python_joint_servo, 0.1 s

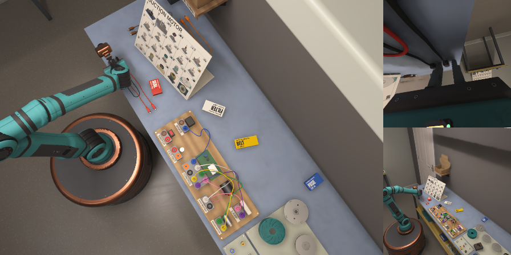R joints 10 -17 141 61 60 -111, 477 100 15, 31 71 -63, -92 40 0, 23. Base. Camera 184 -614 1268, 19 14 -97, 57 -82 -1
arm.servo_j([0.171, -0.299, 2.456, 1.068, 1.045, -1.935])
arm.gripper.move(0.023)
base.move(0.000, 0.000, 0.000)

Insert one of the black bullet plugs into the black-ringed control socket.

arm.servo_j([0.172, -0.297, 2.457, 1.068, 1.045, -1.935])
arm.gripper.move(0.004)
